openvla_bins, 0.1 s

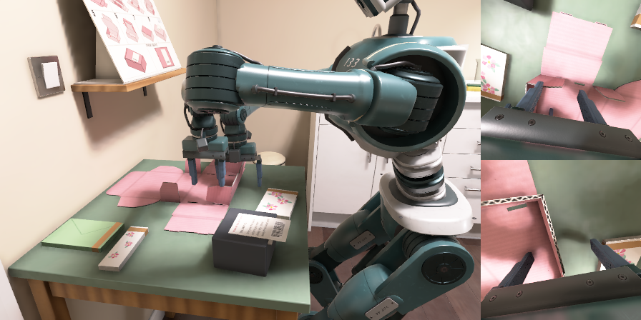R -1 70 944, 9 96 26, 98 -4 -20, 110. L -87 56 832, 3 92 38, -98 -4 18, 67. Base. Camera 1217, -2 -93 -37

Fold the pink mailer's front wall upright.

128 128 128 128 128 128 255 125 130 130 128 128 128 148 128 128 128
